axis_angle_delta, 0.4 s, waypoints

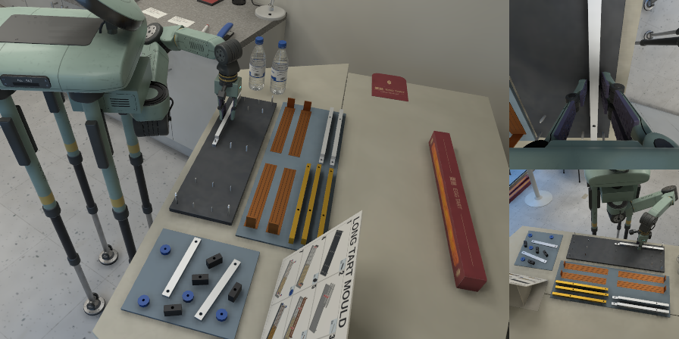R 474 120 45, 0 0 -100, -97 26 0, 24. Base. Camera 509 -1084 933, 5 72 -69, 100 -1 5

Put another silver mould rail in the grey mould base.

position: 0.9 -0.1 3.4; rotation: -0.88 0.28 -0.37 0.1
base: 0.0 0.0 0.0
